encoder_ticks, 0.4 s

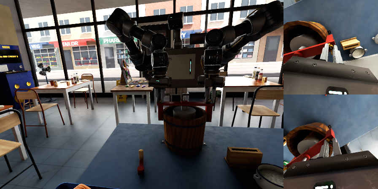R joints 129 14 -121 123 -52 21 40, 423 -115 252, 0 0 -100, -41 -91 0, 14. L joints 120 19 -109 123 -67 19 -18, 427 128 252, 0 0 -100, 52 86 0, 15. Torso joints 696. Base. Camera 1150 -84 482, -95 -17 -26, -16 99 -5
3514,2202,668,3450,1452,2287,2507,14,3418,2263,805,3446,1284,2268,1841,15,696,0,0,2048

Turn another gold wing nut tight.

3515,2200,668,3448,1450,2291,2515,44,3418,2263,804,3446,1285,2268,1831,44,696,0,0,2048
